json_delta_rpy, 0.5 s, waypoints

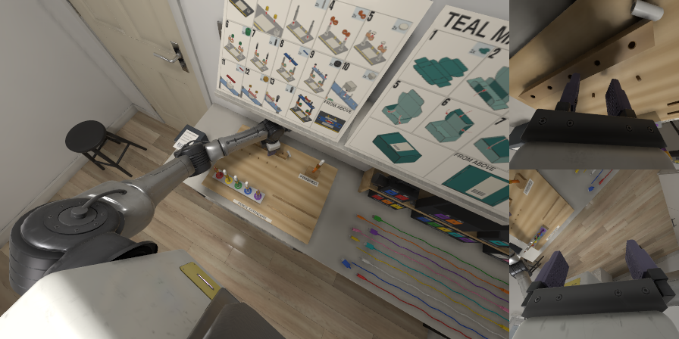R 300 -330 596, 0 0 -100, -39 -92 0, 94. L 567 216 68, -1 0 -100, -54 -84 0, 44. Base. Head 37 69. Camera 205 34 813, 29 22 -93, 60 -80 0

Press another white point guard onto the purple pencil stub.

{"right": {"position": {"x": -0.1, "y": 0.0, "z": 0.2}}, "left": {"position": {"x": 68.5, "y": -93.1, "z": -2.0}, "rotation": {"roll": -0.1, "pitch": -0.3, "yaw": -11.0}}, "base": {"forward": 0.0, "left": 0.1, "turn_left": 0.0}}
